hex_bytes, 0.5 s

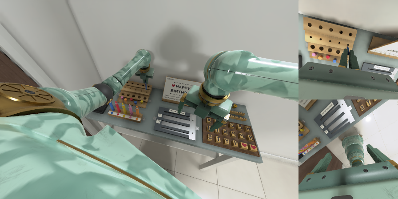R 165 358 195, 0 100 0, 81 0 -59, 110. L -24 537 580, 5 98 18, 96 0 -26, 7. Base. Camera 1488, 0 79 62, 100 0 0

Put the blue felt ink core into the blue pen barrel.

80080080080080080000046A49751F7FB7F77FFF5B800800800
